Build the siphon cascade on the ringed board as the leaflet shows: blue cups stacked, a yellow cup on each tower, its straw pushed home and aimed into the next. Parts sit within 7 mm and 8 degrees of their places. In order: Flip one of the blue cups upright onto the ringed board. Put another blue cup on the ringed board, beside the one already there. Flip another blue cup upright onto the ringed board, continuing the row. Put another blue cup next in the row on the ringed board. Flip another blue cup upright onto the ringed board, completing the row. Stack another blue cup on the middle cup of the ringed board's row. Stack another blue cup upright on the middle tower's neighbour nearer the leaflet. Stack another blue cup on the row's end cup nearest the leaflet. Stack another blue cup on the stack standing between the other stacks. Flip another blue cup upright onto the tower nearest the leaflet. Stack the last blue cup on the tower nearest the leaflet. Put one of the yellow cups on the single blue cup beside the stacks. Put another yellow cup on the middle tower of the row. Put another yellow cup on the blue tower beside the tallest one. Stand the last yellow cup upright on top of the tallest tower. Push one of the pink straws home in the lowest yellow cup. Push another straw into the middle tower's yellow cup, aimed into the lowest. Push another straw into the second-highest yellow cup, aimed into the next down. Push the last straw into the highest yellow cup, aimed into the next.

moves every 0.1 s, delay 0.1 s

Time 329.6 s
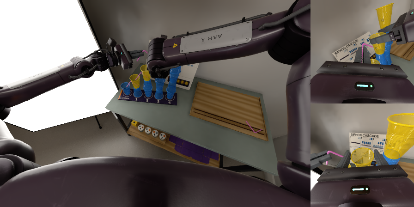C556 R506577380509531595600499491071e563516296 L481575382583512554546538420003e380556281

hold
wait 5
L502500498500501500500
L504502497
L506504497
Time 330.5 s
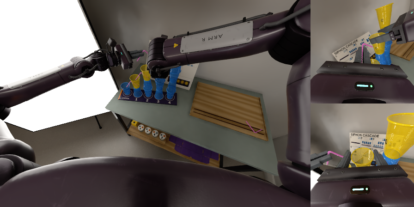C556 R506577380509531595600500491068e563516296 L481575382584512553546538420003e380556281

L507505497
L507505497
L507505497
L506504497500501500500
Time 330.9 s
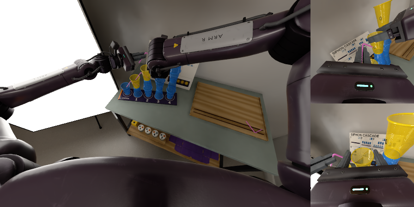C556 R506577380509531595600500491068e563516296 L484578381584512553546538420003e381557282

L505503498
L504502498
L504502498
L504503498
